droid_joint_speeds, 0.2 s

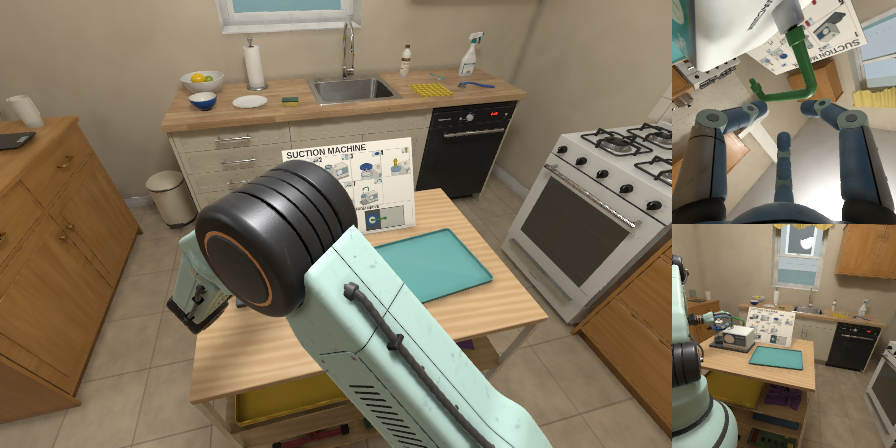R joints -36 41 103 -91 90 115, 547 98 246, 59 -80 -5, 46 28 84, 44, tips 0 -30 146, 26 15 147, -26 15 147. Torso joints 305. Base. Camera 48 180 704, 69 -27 -67, -36 -93 0

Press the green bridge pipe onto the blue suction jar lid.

[-0.02, 0.03, -0.27, 0.33, 0.07, -0.89, 0.69, 0.000, 0.000, 0.000, 0.000, 0.000, 0.000, 0.000, 0.000, 0.000, 0.000, 0.000, 0.000, 0.00]
